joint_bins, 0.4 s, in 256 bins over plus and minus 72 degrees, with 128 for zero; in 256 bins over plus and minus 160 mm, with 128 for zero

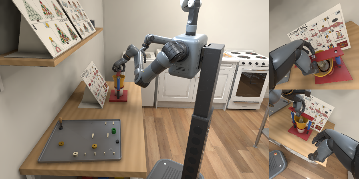R joints 24 72 -20 116 88 -73 13, 514 -256 273, -32 13 -94, 83 51 -21, 40, tips 17 18 124, 26 75 125, 6 75 124, -15 75 121. L joints 40 2 -42 87 -7 -108 93, 594 -6 227, 7 -10 -99, -71 -70 2, 13, tips 17 -25 108, 26 -66 109, 6 -45 64, -14 -42 56. Torso joints 839. Base. Camera -257 1271 739, 44 -81 -40, -87 -49 3

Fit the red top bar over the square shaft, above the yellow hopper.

128 128 128 128 128 128 128 106 128 128 128 128 128 128 128 128 128 128 128 128 127 128 127 127 128 129 129 0 128 128 128 128 128 128 128 128 128 128 128 128 128 128 128 128
